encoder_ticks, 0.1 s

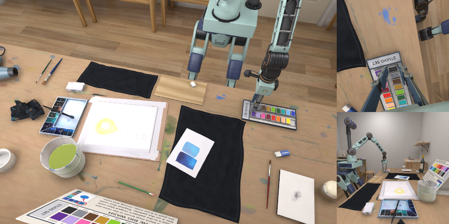R joints -44 44 -22 105 26 37 96, 464 223 38, 0 1 -100, -100 -1 0, 35. Torso joints 327. Base. Camera 1176 5 936, -52 -16 -84, -26 97 -2
1546,2544,1796,3241,2348,2465,3137,35,327,0,0,2048

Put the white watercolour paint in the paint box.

1549,2503,1785,3263,2329,2481,3119,35,327,0,0,2048
